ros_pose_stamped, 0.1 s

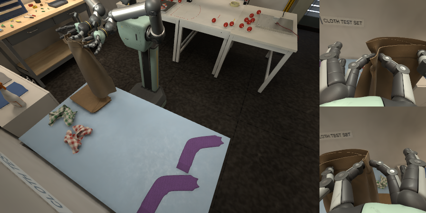R 635 -78 1330, 100 -1 -3, -1 -100 1, 2, tips 0 -22 143, 23 78 145, 0 -2 143, -23 78 145. L 636 60 1314, 100 -1 -4, -1 -100 -1, 1, tips 0 20 144, 23 -77 145, 0 2 145, -23 -77 146. Base. Camera 1148 862 1824, -52 -29 -80, -49 87 0
right_pose: {position: {x: 0.6347, y: -0.0782, z: 1.3298}, orientation: {x: 0.718, y: -0.002, z: 0.696, w: 0.006}}
right_gripper: {position: 0.0021}
right_thumb: {thumb_x: 0.0000, thumb_y: -0.0221, thumb_z: 0.1435}
right_index: {index_x: 0.0230, index_y: 0.0776, index_z: 0.1451}
right_middle: {middle_x: 0.0000, middle_y: -0.0022, middle_z: 0.1434}
right_ring: {ring_x: -0.0230, ring_y: 0.0777, ring_z: 0.1449}
left_pose: {position: {x: 0.6358, y: 0.0597, z: 1.3138}, orientation: {x: -0.720, y: 0.005, z: -0.694, w: 0.002}}
left_gripper: {position: 0.0011}
left_thumb: {thumb_x: 0.0000, thumb_y: 0.0204, thumb_z: 0.1441}
left_index: {index_x: 0.0230, index_y: -0.0775, index_z: 0.1452}
left_middle: {middle_x: 0.0000, middle_y: 0.0016, middle_z: 0.1447}
left_ring: {ring_x: -0.0230, ring_y: -0.0774, ring_z: 0.1455}
base: {forward: 0.0000, left: 0.0000, turn_left: 0.000}

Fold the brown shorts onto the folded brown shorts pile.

right_pose: {position: {x: 0.6341, y: -0.0790, z: 1.3302}, orientation: {x: 0.717, y: -0.002, z: 0.697, w: 0.006}}
right_gripper: {position: 0.0000}
right_thumb: {thumb_x: 0.0000, thumb_y: -0.0084, thumb_z: 0.1386}
right_index: {index_x: 0.0230, index_y: 0.0777, index_z: 0.1450}
right_middle: {middle_x: 0.0000, middle_y: -0.0200, middle_z: 0.1321}
right_ring: {ring_x: -0.0230, ring_y: 0.0778, ring_z: 0.1448}
left_pose: {position: {x: 0.6352, y: 0.0589, z: 1.3145}, orientation: {x: -0.720, y: 0.005, z: -0.694, w: 0.001}}
left_gripper: {position: 0.0000}
left_thumb: {thumb_x: 0.0000, thumb_y: 0.0056, thumb_z: 0.1388}
left_index: {index_x: 0.0230, index_y: -0.0775, index_z: 0.1455}
left_middle: {middle_x: 0.0000, middle_y: 0.0226, middle_z: 0.1316}
left_ring: {ring_x: -0.0230, ring_y: -0.0781, ring_z: 0.1449}
base: {forward: -0.0210, left: -0.0365, turn_left: -0.001}
